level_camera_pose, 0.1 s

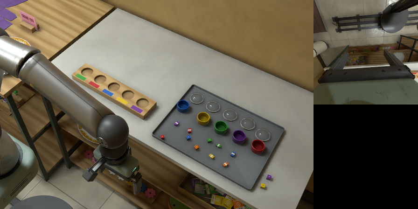R -96 908 485, 0 100 0, -83 0 55, 110. Base. Camera 1181, 1 77 64, 100 -1 0
R476727371500600500417500555110 B500500500

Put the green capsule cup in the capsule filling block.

B500444502
